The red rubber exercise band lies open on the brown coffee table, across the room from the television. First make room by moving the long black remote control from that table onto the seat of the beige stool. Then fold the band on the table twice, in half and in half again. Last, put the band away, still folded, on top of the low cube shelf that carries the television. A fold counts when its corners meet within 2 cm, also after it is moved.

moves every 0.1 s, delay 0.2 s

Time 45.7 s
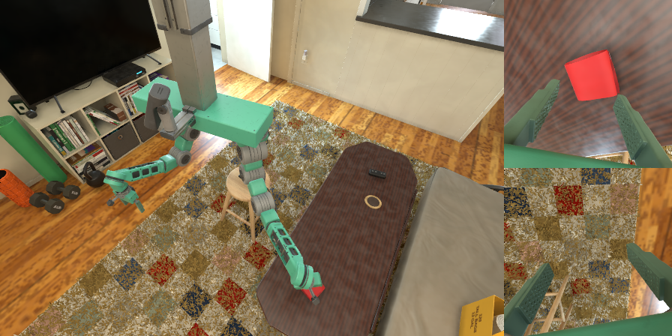C549 R337789430500600500409500542104e393759499 L566802334532594511405532500075e511754413

L507499505501519508506
L507498504501519507500
L507498505501520507505
L506498505501519507500
L506498506501519507505
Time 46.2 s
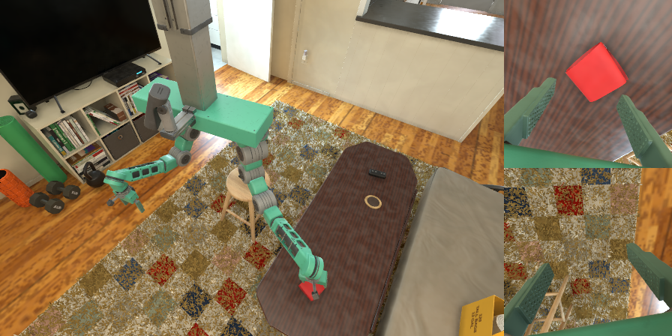C549 R337789430500600500409500542104e393759499 L570801336521598503408519535089e513755417

L506498506501519507500
L507499506501520507505
L507499506501519507500
L506498506502519507504
L505498506501517507500
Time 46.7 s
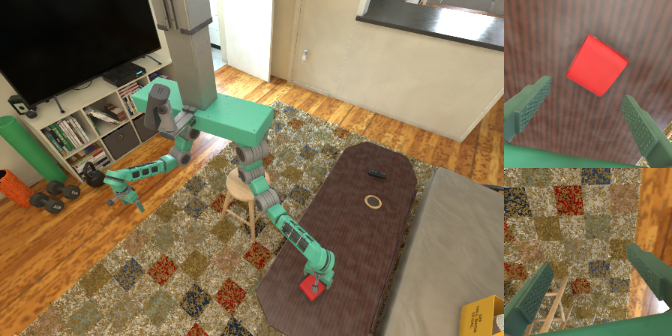C549 R337789430500600500409500541104e393759499 L573800339509600499424507564099e517755418

L505498505501515506500
L504499504501510504500
L502499502501507502500
hold
hold
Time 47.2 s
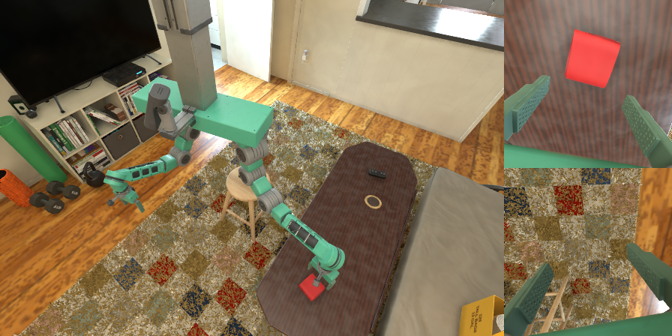C549 R337789430500600500409500542104e393759499 L575799342500600500439500580103e520753416

hold
L497511497
L493522493
L489533490
L488535488
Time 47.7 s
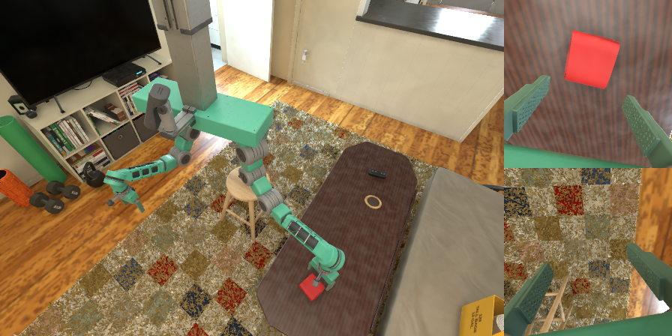C549 R337789430500600500409500541104e393759499 L575802341500600500440500580103e520753416

L490533491
L494527494
L498522497499500500500
L499521499
L500519500
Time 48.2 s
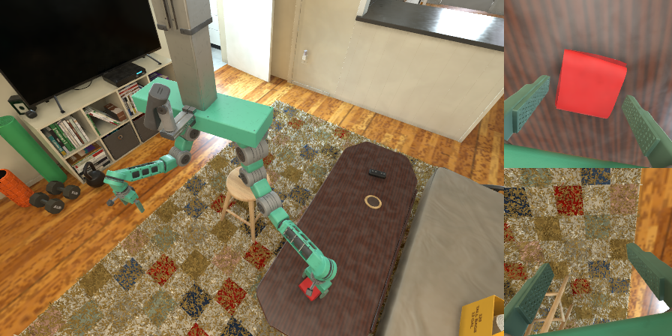C549 R337789430500600500409500541104e393759499 L570817337500600500440500580103e518757415

L499517500500500500488
L500511500
L500505500500500500475
hold
L500504501500500500462
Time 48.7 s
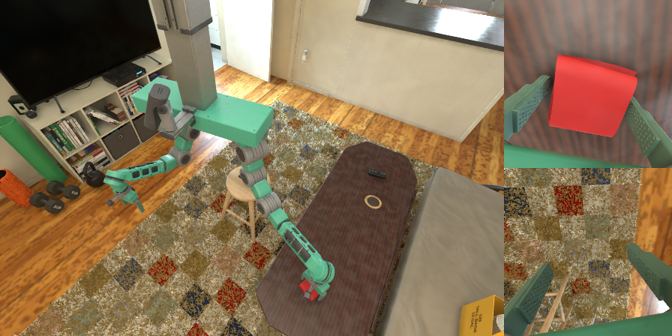C549 R337789430500600500409500542104e393759499 L570824336500600500440500580102e518758415

L499504501
L499503501500500500460
L500503500
L500502500500500500490
L500503500500500500490
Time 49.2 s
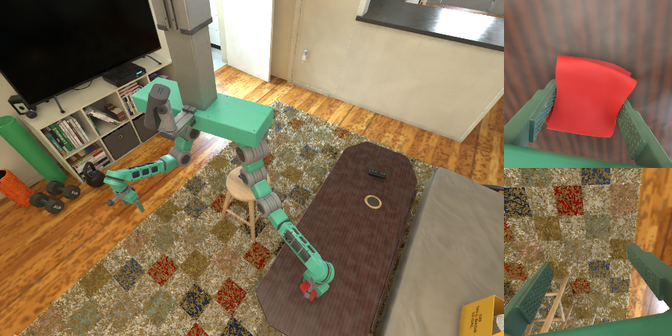C549 R337789430500600500409500542104e393759499 L570826337500600500440500580066e518759415

L500503500500500500490
L500504500500500500490
L500505500500500500490
L498506502500500500490
L498506503500500500490
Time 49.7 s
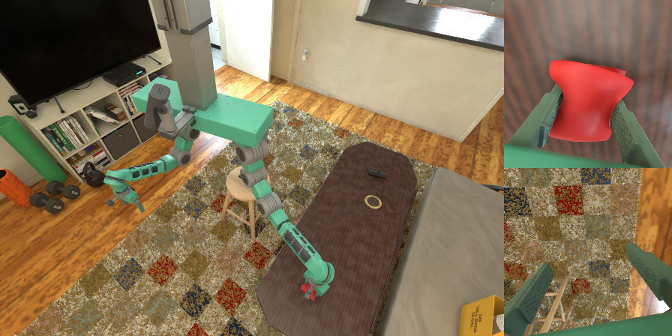C549 R337789430500600500409500542104e393759499 L571826336500600500440500580061e519758415

L499505502500500500490
L500504501500500500490
L499504501500500500490
L499504501500500500490
L499504501500500500490
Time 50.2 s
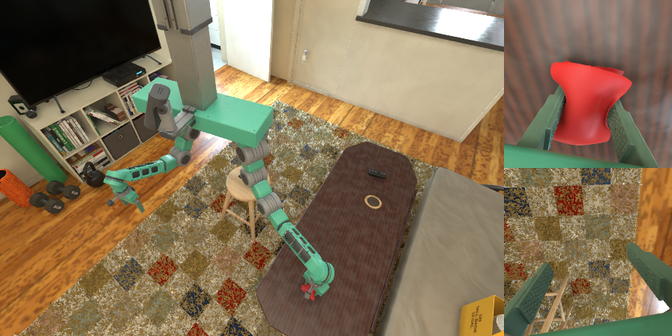C549 R337789430500600500409500542104e393759499 L570827336500600500440500580048e519759415

L499503501500500500495
hold
hold
L500502501
hold
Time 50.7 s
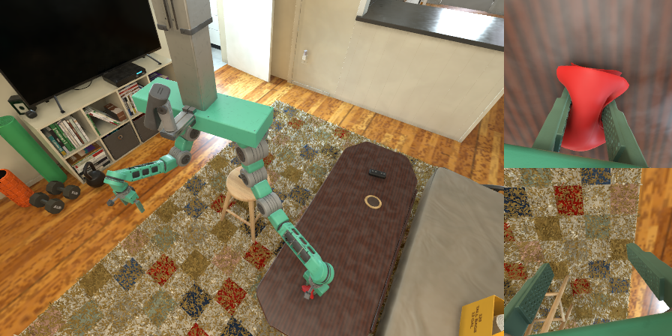C549 R337789430500600500409500542104e393759499 L570827336500600500440500580036e518759415

L500495501
L500484501
L500471500
L501463500
L504461501500501500500
L508462505500502500500
L516463511500506500500
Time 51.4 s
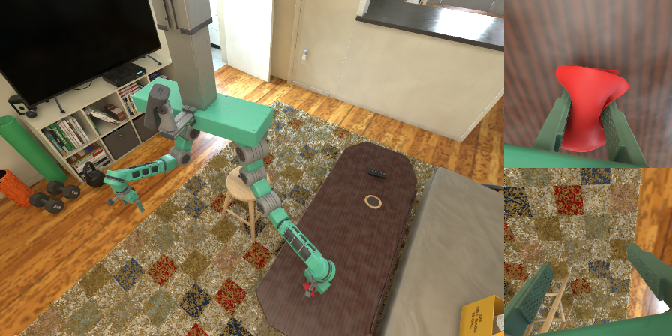C549 R337789430500600500409500542104e393759499 L570816337500600500440500580036e518756416

L524463518500511500500
L532464523501515500500
L536464525501516500500
L538465526500517500500
L537465526500517500500
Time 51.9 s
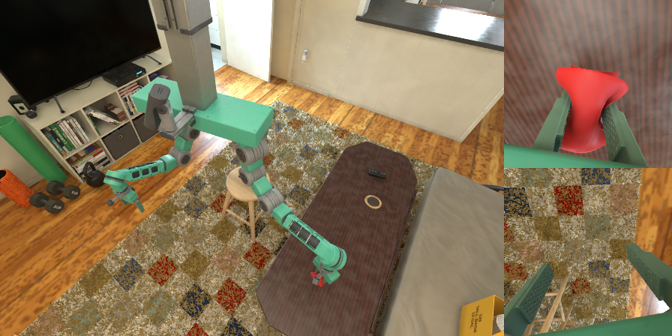C549 R337789430500600500409500542104e393759499 L581798344500600500454500589036e523752417

L537466527500516500500
L537465527501516500500
L538466526501516500500
L538464526500516500500
Re500501500 L536467525500515500500e520474502
